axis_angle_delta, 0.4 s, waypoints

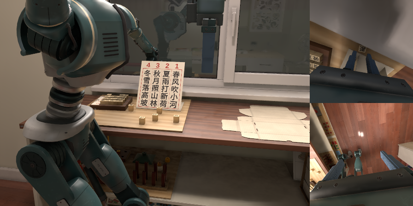R 401 -262 391, 0 0 -100, 0 -100 0, 110. L 96 768 78, 2 -8 -100, 98 21 0, 30. Base. Camera 395 -862 478, -16 94 -28, 99 17 0

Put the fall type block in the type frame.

right position: 0.0 0.0 0.0
left position: -0.1 0.0 -4.1
base: 0.0 0.0 0.0
